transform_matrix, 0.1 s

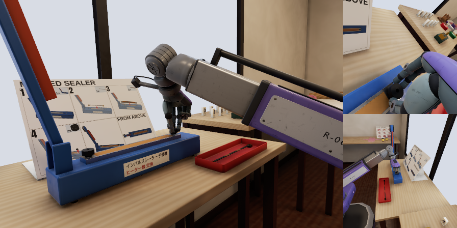R 622 123 96, 1 0 -100, 47 -88 1, 25, tips 13 27 121, 23 67 123, 6 67 123, -8 31 75, -17 31 66. Base. Camera 111 574 236, 75 -65 -13, -66 -75 -4
matrix: 0.882 0.471 0.005 0.622 0.471 -0.882 -0.004 0.123 0.002 0.006 -1.000 0.096; gripper: 0.025; thumb: 0.013 0.027 0.121; index: 0.023 0.067 0.123; middle: 0.006 0.067 0.123; ring: -0.008 0.031 0.075; little: -0.017 0.031 0.066
base: 0.000 0.000 0.000

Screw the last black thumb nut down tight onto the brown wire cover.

matrix: 0.872 0.489 -0.001 0.623 0.489 -0.872 -0.004 0.124 -0.003 0.003 -1.000 0.097; gripper: 0.026; thumb: 0.014 0.028 0.121; index: 0.023 0.068 0.123; middle: 0.006 0.069 0.123; ring: -0.008 0.030 0.074; little: -0.017 0.032 0.067
